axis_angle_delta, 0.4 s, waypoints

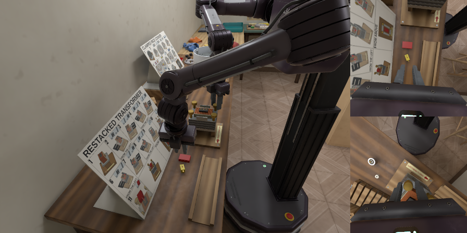R 350 9 151, 0 0 -100, -42 91 0, 34. L 520 278 142, -7 -25 -96, -96 27 0, 20. Base. Camera 514 775 629, 3 -82 -57, -100 0 -6

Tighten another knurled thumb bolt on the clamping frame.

right position: 0.1 -0.1 1.1; rotation: 0.00 0.00 1.00 15.7
left position: 0.0 0.0 0.0; rotation: 1.00 0.08 0.03 0.1
base: 0.0 0.0 0.0
